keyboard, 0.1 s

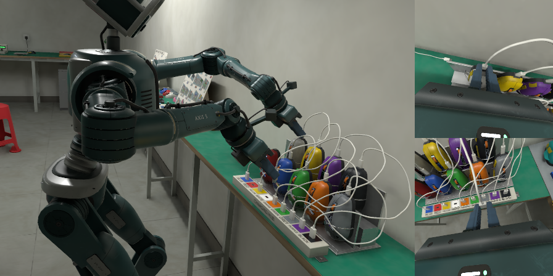R 184 332 860, 65 72 24, 35 0 -94, 15. L 320 303 1152, 68 69 24, 34 -1 -94, 11. Base. Camera 1307, 2 28 96, 100 -7 0

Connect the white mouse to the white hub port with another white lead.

R> x15 L> r1 x11
